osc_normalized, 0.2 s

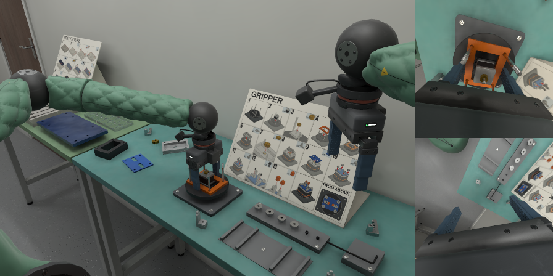R 571 -353 1153, 0 1 -100, 87 50 0, 110. L 735 40 905, 0 0 -100, 97 -25 0, 77. Camera 6 -388 1487, 77 44 -46, 47 -88 -5

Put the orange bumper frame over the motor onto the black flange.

[0.000, 0.000, 0.000, 0.000, 0.000, 0.000, -1.00, 0.000, -0.003, -0.005, 0.004, 0.003, 0.000, -0.60]
